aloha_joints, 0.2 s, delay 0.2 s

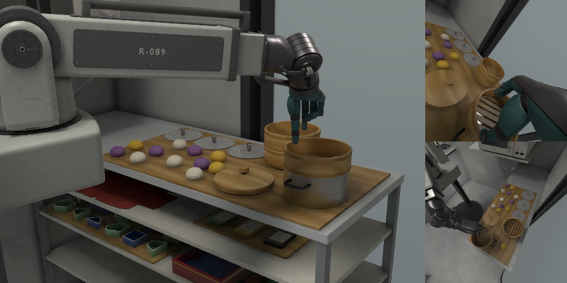R joints 17 84 36 36 -62 -64, 630 -61 185, 4 4 -100, 81 59 6, 76, tips 15 2 122, 24 93 122, 6 93 123, -9 32 78, -19 32 70. Torso joints 696. Base. Camera -195 -826 523, 57 76 -31, 79 -61 -2
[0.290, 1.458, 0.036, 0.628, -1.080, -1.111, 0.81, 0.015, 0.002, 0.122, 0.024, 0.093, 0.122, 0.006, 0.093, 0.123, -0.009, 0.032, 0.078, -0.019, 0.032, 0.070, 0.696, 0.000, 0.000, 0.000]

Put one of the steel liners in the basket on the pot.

[0.094, 1.444, 0.054, 0.513, -0.929, -0.844, 0.52, 0.015, 0.015, 0.122, 0.024, 0.077, 0.123, 0.006, 0.075, 0.123, -0.009, 0.031, 0.078, -0.018, 0.032, 0.070, 0.697, 0.000, 0.000, 0.000]
